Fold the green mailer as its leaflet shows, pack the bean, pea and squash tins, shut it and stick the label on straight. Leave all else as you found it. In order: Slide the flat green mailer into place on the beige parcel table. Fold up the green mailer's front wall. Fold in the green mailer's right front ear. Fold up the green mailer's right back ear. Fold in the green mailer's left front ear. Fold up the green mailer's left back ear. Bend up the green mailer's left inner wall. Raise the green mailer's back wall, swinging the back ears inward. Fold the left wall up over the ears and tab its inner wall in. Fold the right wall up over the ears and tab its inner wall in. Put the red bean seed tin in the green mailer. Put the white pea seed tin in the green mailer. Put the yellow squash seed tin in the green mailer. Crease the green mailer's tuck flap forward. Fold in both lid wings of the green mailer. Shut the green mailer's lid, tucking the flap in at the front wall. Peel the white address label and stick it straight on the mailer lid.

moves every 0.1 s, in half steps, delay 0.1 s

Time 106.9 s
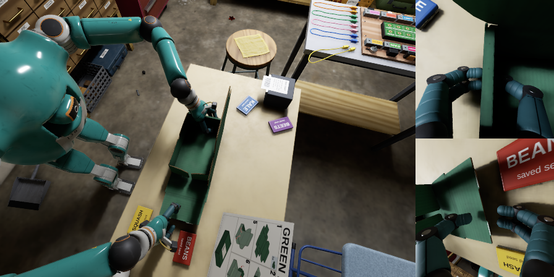C565 R469683262533587538462549421040t500471630i512527631m488528631e380611221 L505687353552583479477490403004t500511628i512490630m488490630e442631432

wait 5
R502500500
hold
hold
hold
R505502513
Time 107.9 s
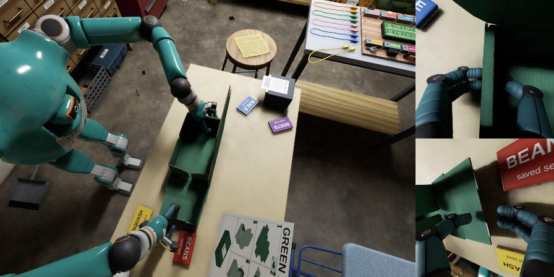C565 R469683262533587538462549421040t500471630i512527631m488528631e380611221 L505687353552582478476490403004t500511628i512490630m488490630e442631433

R509504527e516494509
R516502538498502500500 L500514500
R518496539494502499500 L500516500502500500500
R521490535482504493500 L500522500507500496500
R523486526475508489500 L500528502511500496500
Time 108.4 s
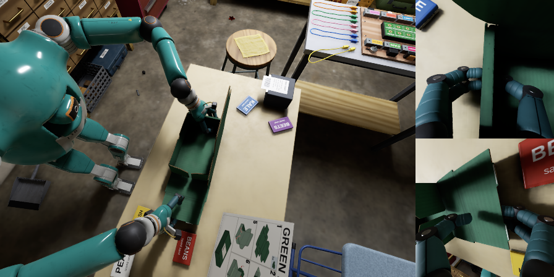C565 R472682271535588531461544419040t500471630i512528631m488528631e385608225 L505687353553582480476492403004t500511628i512490630m488490630e443631432

R525492526477508486500 L500532502511500496500
R523500522483506487500 L501534504512500498500
R515504515490502492500 L501536504
hold
hold
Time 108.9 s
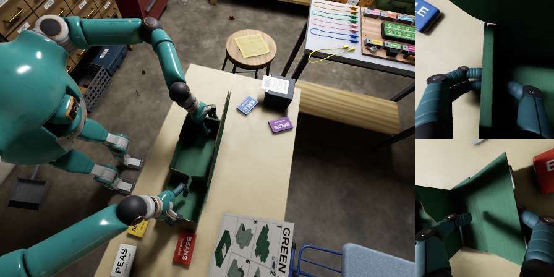C565 R476681275544588518462537415040t500471630i512529631m488528631e389605228 L505687353554583485476499403004t500511628i512490630m488490630e443631429

Ri500498499
R506500501
R511492506 L501540506504500497500
R515482513502500498500 L501544506
R520470527504498497500 L501546506
R522462538504498497500i500497499
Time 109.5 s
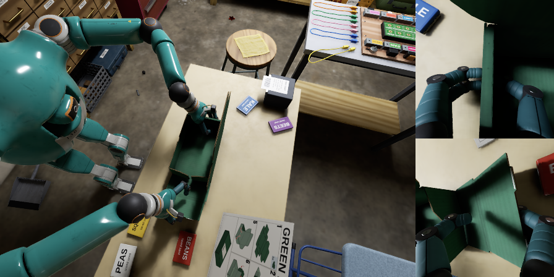C565 R478677277545587519462538416041t500471630i512530631m488529631e390605229 L505687353554583486476499403004t500511628i512490630m488490630e443631429

R525458552504498497500i500496499
R525462564502498500500i500495499e530480527
R525470573494502501500i500495499m500496500e541476543
R525478575488506502500i500496500e547474552
R521484567485508505500i500498500m500496500
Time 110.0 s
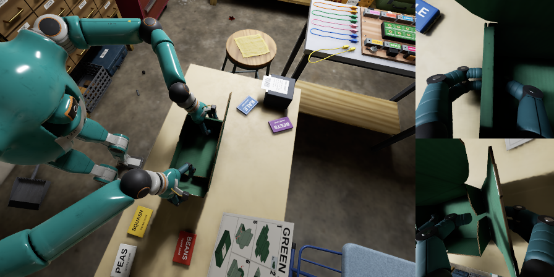C565 R483667293546588516461536415039t500471630i512526630m488529631e399599238 L505687353554583486476500403004t500511628i512490630m488490630e443631429

R521486557485508505500i500501501
R517496544486506503500m500497499
R514500530490504502500i500502500
R504502501496500501500
R497502476500494500500i500501500
